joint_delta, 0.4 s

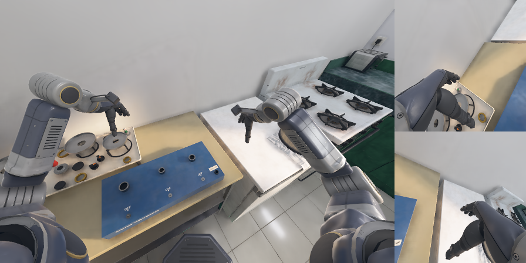R joints 46 67 -61 108 45 -97 41, 515 -192 250, 0 0 -100, 100 0 0, 96, tips 15 -12 123, 21 106 124, 4 106 125, -13 107 122, -28 104 102. L joints 60 69 -50 102 56 -98 21, 509 324 289, 0 -1 -100, -100 0 0, 96, tips 15 12 123, 21 -106 124, 4 -106 125, -13 -107 122, -28 -104 102. Torso joints 674. Base. Head 1 46. Camera 115 7 656, 69 0 -72, 1 -100 0

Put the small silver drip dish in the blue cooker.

R509497502502503502494500 L495503499506499496508500 B501524485
